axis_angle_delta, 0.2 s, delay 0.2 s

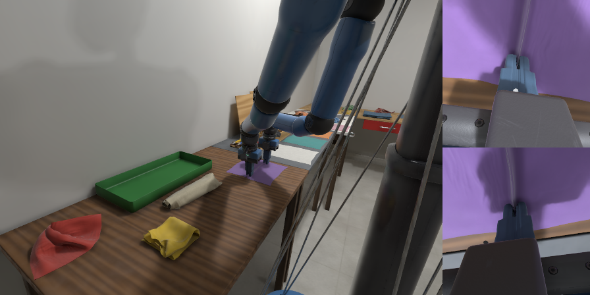R 392 -453 14, 0 0 -100, 100 0 0, 2. L 395 -263 16, 0 -19 -98, -100 0 0, 2. Base. Camera -2 626 456, 50 -80 -32, -84 -54 4

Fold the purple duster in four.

right position: -0.1 0.2 1.4; rotation: 0.78 0.62 0.00 0.4; gripper: 0.0
left position: 0.0 0.3 1.4; rotation: 0.85 0.52 -0.05 0.1; gripper: 0.5
base: 0.0 0.0 0.0
